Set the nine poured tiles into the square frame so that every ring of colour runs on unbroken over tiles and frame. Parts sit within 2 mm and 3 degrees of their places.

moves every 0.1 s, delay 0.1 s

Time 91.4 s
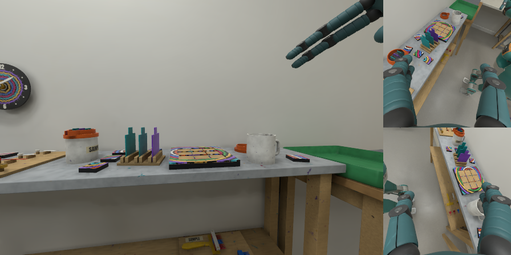C503 R548472298427563525511474596126t500425646i512574647m488574647e627496259 L404465294572557539552493415126t500575645i512426647m488426647e358492227

hold
R500496499 L500496499
R500488499501500500500e496494505 L500487498501500500500e501490501
R501479498e493488506 L501478498e502481500
R501473498501500500500e494480504 L501472498501500500500e503474499
R500473499501500500500e495477502 L500472499501500500500e503473498
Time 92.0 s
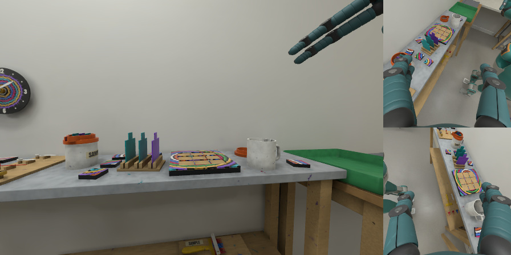C503 R549471297426562526511473596126t500425646i512574647m488574647e626498260 L405463292572557540552494414126t500575645i512426647m488426647e358493226

R500476499e496479499 L500476499e503475496
R500480500e496481496 L501481500e503477495
R500484501e497482494 L501485501e504478495
R500490502499500500500e497486491 L500490503499500500500e505481493
R500500504498500500500e497494491 L499501504498500500500e504489494
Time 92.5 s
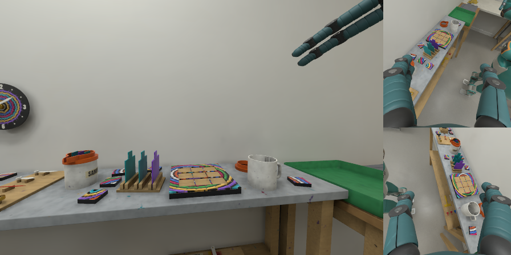C503 R549474295426562527511472595126t500425646i512574647m488574647e624501257 L405466290572556540551495414126t500575645i512426647m488426647e360494223

R500503504498501500500e498498496 L499505503498500500500
hold
R500499500
hold
hold
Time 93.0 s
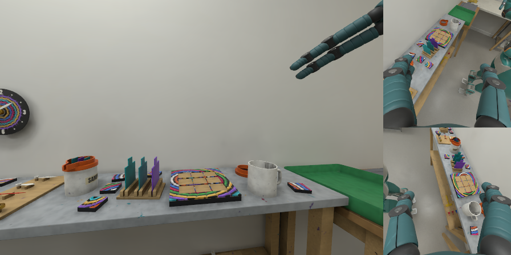C503 R549479296426563525511474596126t500425646i512574647m488574647e623504255 L405471291572557539551493415126t500575645i512426647m488426647e362496221

R500499499 B500501500
B501504500
B503507500
B504511500
L499500501 B505514499
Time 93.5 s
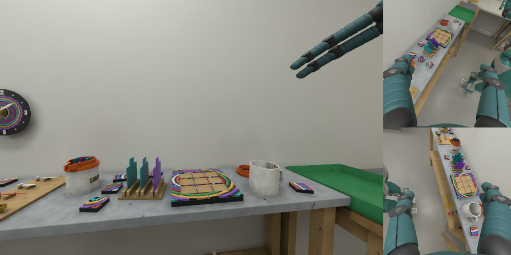C503 R549479296426563526511474596126t500425646i512574647m488574647e623504255 L405471291572557539552493415126t500575645i512426647m488426647e362496221

B506516499
B507519499
B508522500
B510525499
B511527499
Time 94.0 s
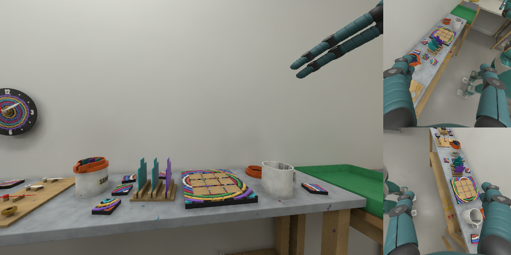C503 R549479296426563526511474596126t500425646i512574647m488574647e624504255 L405471291572557539552493415126t500575645i512426647m488426647e363495221

B511529499
B511531499
B512533499
B513535499
B513536499
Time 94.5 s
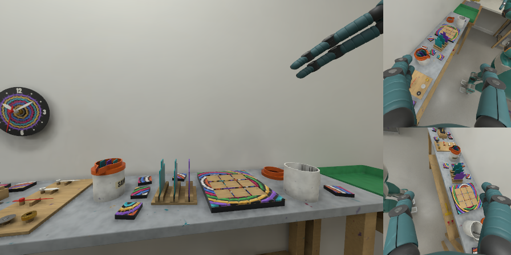C503 R549478296426563526511474596126t500425646i512574647m488574647e624504255 L405471291572557539552493415126t500575645i512426647m488426647e363496221

B514537499
B514538499
B514538498
B514538498
B514538499
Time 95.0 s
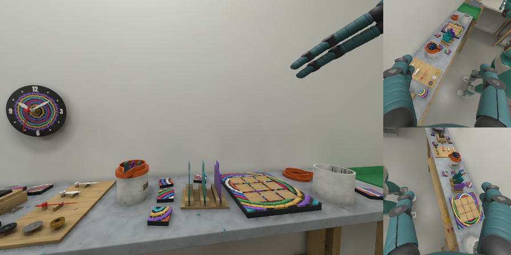C503 R549478296426563526511474596126t500425646i512574647m488574647e625504255 L405471291572557539552493415126t500575645i512426647m488426647e364495220

B514539499
B514538499
B514537499
B514535499
B513534499
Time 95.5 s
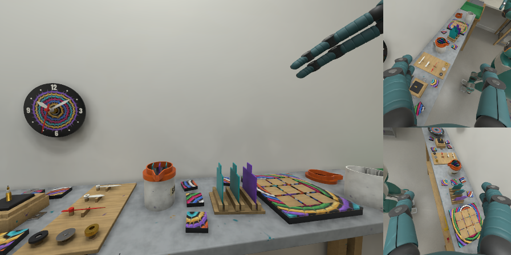C503 R549478296426563526511474596126t500425646i512574647m488574647e625504254 L405471291572557539551493415126t500575645i512426647m488426647e364495220

B512532499
B511531499
B511529499
B510526499
B509524499
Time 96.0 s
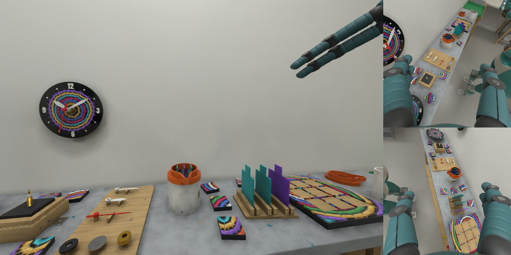C503 R549478296426563526511474596126t500425646i512574647m488574647e624504255 L405471291572557539551493415126t500575645i512426647m488426647e363495220

B508521499
B507518499
B505516499
B504513500
B504509500
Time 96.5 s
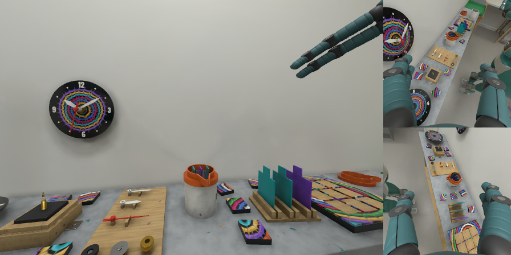C503 R549478296426563526511474596126t500425646i512574647m488574647e624504255 L405471291572557539551493415126t500575645i512426647m488426647e362495221

B503506500
B501503500
hold
hold
hold
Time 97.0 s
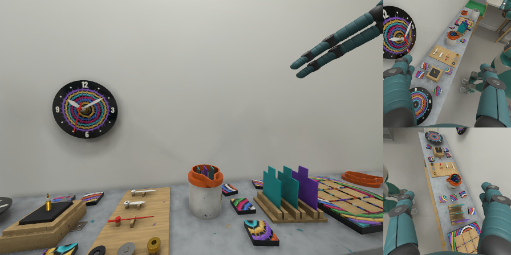C503 R549478296426563526511474596126t500425646i512574647m488574647e623504255 L405471291572557539551493415126t500575645i512426647m488426647e362495221

hold
hold
hold
hold
R497505502t500505500i500495500m500495500
R493512505t500512500i500488500m500488500
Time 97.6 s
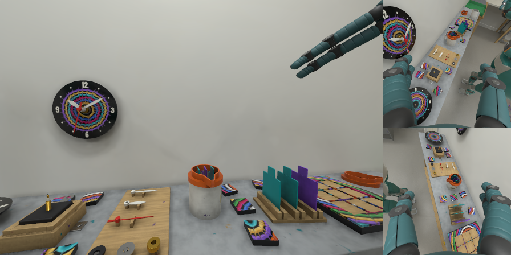C503 R549478296426563526511474596126t500425646i512574647m488574647e623504255 L405471291572557539551493415126t500575645i512426647m488426647e362495221

R491518506499500500500i500489500m500489500
R491521506t500510499i500490499m500490499
R492523505499501500500t500507500i500490500m500489500
R492524505499501499500t500506500i500489500m500489500
R492524505499501499500t500506500i500488500m500488500
